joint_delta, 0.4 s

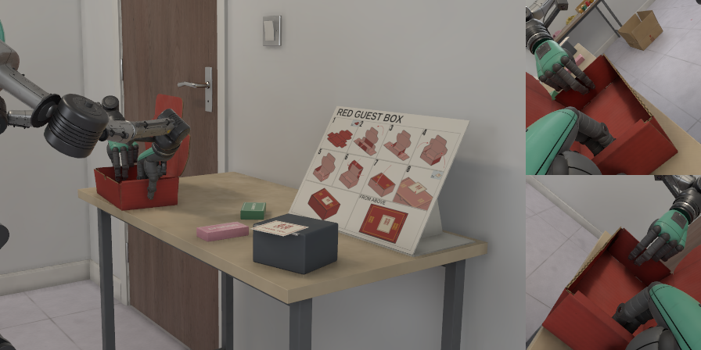R joints 49 43 -53 86 96 -62 -65, 495 -116 789, 3 13 -99, 7 99 14, 4, tips 16 33 124, 23 53 125, 5 52 124, -10 44 55, -22 42 51. L joints 46 22 -31 69 80 -88 -82, 518 104 789, 0 -14 -99, 20 97 -14, 7, tips 16 -36 124, 22 -58 123, 6 -57 123, -10 -44 56, -22 -42 51. Torso joints 242. Base. Camera -263 -1647 1146, 58 80 -18, 81 -59 1

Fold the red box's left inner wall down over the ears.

R496487496477500501486496t500501499i500500500m500500500r500499501l500500500 L505488496460499504486494t500499500i501501500m500500500r500501500l500500500 T499 B500500500
